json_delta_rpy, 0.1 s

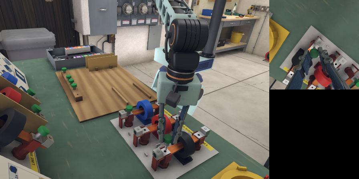R 503 463 129, 0 0 -100, 79 -61 0, 25. Base. Camera 816 727 491, -50 -72 -48, -83 55 5

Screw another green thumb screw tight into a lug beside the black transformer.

{"arm": {"grip": 0.00}}
